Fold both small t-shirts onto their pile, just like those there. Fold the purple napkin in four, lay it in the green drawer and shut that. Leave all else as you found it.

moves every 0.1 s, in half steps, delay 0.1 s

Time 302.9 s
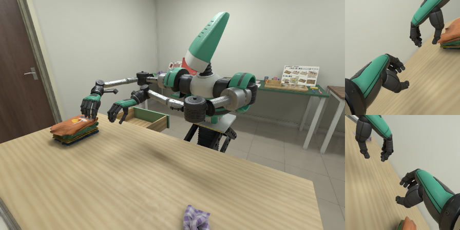C523 R396583444495588452520454414036t515521624i521572625m504572625r487572622l472575610e446550550 L430583432468587463570548553035t515478624i521428625m504428625r487427621l472425610e527558407

B492555528
B493549525
B495540521
B496531516
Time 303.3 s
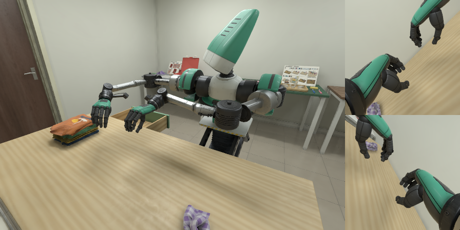C523 R422583418499588452528454416036t515521624i521572625m504572625r487572622l472575610e462550528 L457583409471587460565548559035t515478624i521428625m504428625r487427621l472425610e556558392

B498521511
B499511505
hold
hold
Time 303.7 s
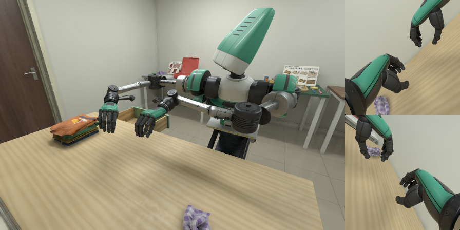C523 R433583407500588452531454417036t515521624i521572625m504572625r487572622l472575610e469550519 L468583400472587459563548561035t515478624i521428625m504428625r487427621l472425610e567558387

hold
hold
hold
hold
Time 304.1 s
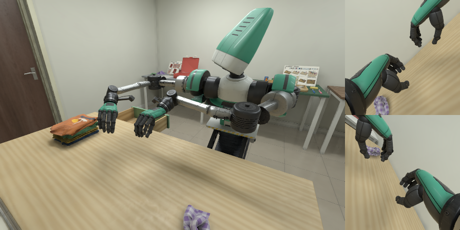C523 R433583408501588452530454417036t515521624i521572625m504572625r487572622l472575610e469550519 L468583400473587459563548561035t515478624i521428625m504428625r487427621l472425610e567558387

hold
hold
hold
R513500495502502499500 L512498489502500499500
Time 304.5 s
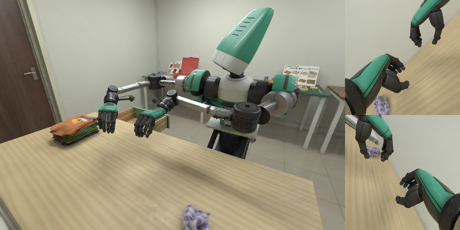C523 R433583408501588452530454417036t515521624i521572625m504572625r487572622l472575610e469550519 L468583400473587459563548561035t515478624i521428625m504428625r487427621l472425610e567558387

R524502489503504498500 L523500476502502499500
R529502486503506498500 L530500467503504498500e529490458
R530502483505506497500 L532500466e531478457
R534504483506506499500 L534498463503502498500e536484457
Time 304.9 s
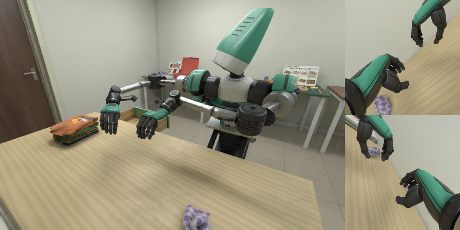C523 R436584406500588453528455415036t515521624i521572625m504572625r487572622l472575610e470550520 L471583396473588461564547561035t515478624i521428625m504428625r487427621l472425610e571558381

R536504482506506499500 L535500460505502497500e541496459
R539504480505508497500 L537500456505504497500e545502458
R542504477507508496500 L538500453506504499500e548502459
R544506476507508496500 L539502451508504498500
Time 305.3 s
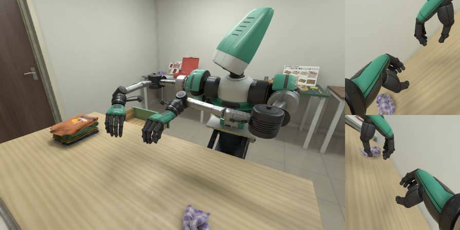C523 R444585402500591458522459412036t515521624i521572625m504572625r487572622l472575610e470549520 L479583388473589464566544561035t515478624i521428625m504428625r487427621l472425610e580556372

R544504476507508496500 L540502448507504496500
R545506475508508498500 L540502445505504497500
R547506474508510498500 L542502444505504497500
R549506473507510496500 L543504442507504496500
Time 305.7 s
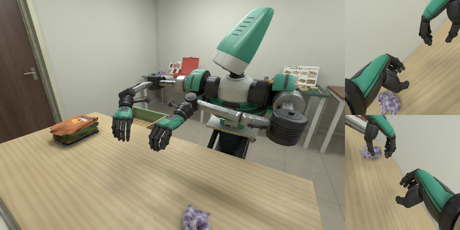C523 R454587397499593463516464408036t515521624i521572625m504572625r487572622l472575610e469551518 L488584376474591469569540560035t515478624i521428625m504428625r487427621l472425610e592557364

R551506472509510495500 L542504440507504496500
R551506469509510495500 L541502438505504497500
R551508469509510495500 L541504438505504497500
R551508469509510495500 L540504436508504498500
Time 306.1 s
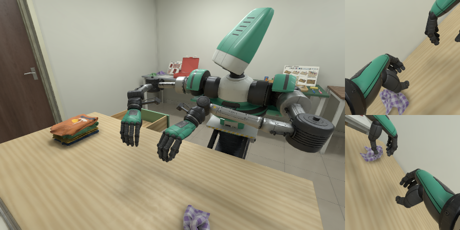C523 R464588391500595469508469405036t515521624i521572625m504572625r487572622l472575610e467554513 L497585364475593474571536560035t515478624i521428625m504428625r487427621l472425610e605559358

R550508467510510497500t500501500l501499500 L540504436508504498500
R550510467508510498500 L539502435507504496500
R552510466506510499500 L537504436507504496500
R553510468506510499500e493518447 L537506436505504497500e547494494
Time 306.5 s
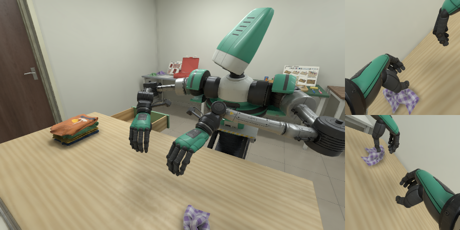C523 R475590384500597476500476403036t515522624i521572625m504572625r487572622l473574610e464560503 L505586350477595480574531559035t515478624i521428625m504428625r487427621l472425610e618560355

R552510466506510499500t500501500r500499500 L534506435504504495500i500501500r500501500l500501500e544492496
R550510467506510499500i500499500m500499500 L533506433504504495500e536494498
R550510467506510499500m499500500l500499500 L532508434504502495500t500499500m500501500e530496499
R549510465506508499500i500499500m500499500 L531510437504502495500t501495499e522496499
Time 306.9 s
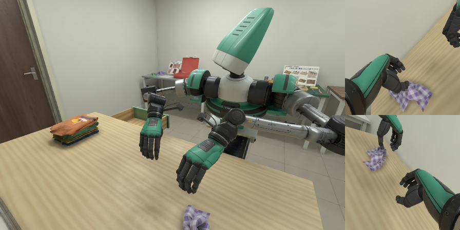C523 R486592377499598480492480402035t515523624i521572625m504572625r487572622l473574610e463564491 L513587336479596484577527558035t515478624i521429625m504428625r487428621l472426610e627559354

R548510466506508499500m500499500 L528508436504504495500t500499500l500501500
R546510467506510499500 L527510437502504495500t501496499i500502500
R544508468506510499500r500499500 L523510439503502496500t500502500i500501500
R544510468506508499500i500499500m500499500 L523510439503502496500
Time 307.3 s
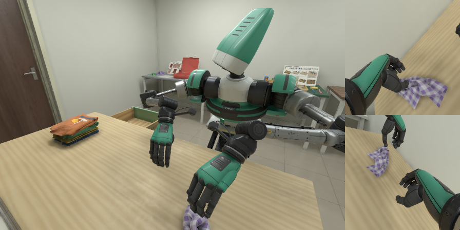C523 R497595370499599485485485402034t515523624i521571625m504571625r487571622l473573610e465568477 L519590322483598487579522557031t515475624i521429625m504429625r487428621l472427610e631558354

R542510469504508500500 L521510440504502495500i500499501m500499501r500501500
R541508470504508500500 L519512444504502495500t500496500i500501500m500501500
R537508472504506500500t500501500l500499500 L518512446503502496500t500500501i500501500
R535508473504506500500i500499500 L517510449501502497500t500495499i500504499m500502499
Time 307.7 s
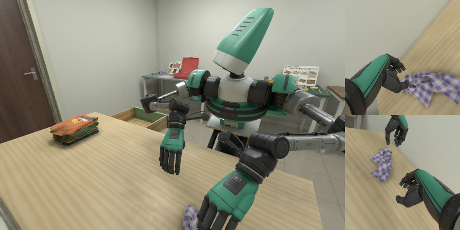C523 R506597363499599490479490403033t515523624i521570625m504570625r487570622l473573610e468571464 L524592309486599491581517556032t515476624i521430626m504429625r487429621l472427610e631558354

R534508474504506500500e520498454 L515510453501502497500t500501500i500499500m501500500l500501500
R532508475504506500500 L512508456503502496500i500499500m500501500
R528506477503506501500 L510508457503502496500
R526506481503506501500 L511508462
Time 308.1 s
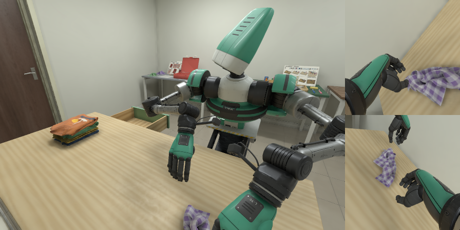C523 R513599357499600493474493404031t515524625i521569625m504570625r487570622l473573610e473571454 L528595298488599493582514555030t515475624i521431625m504430625r487429621l472428610e628559354

R521504484502504499500 L509508467501500497500
R513502490502502499500 L505504481
hold
hold
